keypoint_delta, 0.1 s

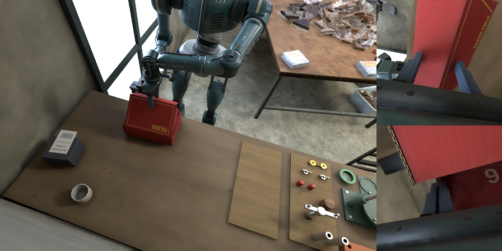R -219 769 641, -29 13 -95, 95 -6 -30, 2. L -115 706 616, -1 99 -11, -25 -11 -96, 62. Base. Camera 878, 5 83 56, 100 -6 0

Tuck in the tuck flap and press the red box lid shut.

R500501501505498498497499501 L502509499495492489492502478 B500500500
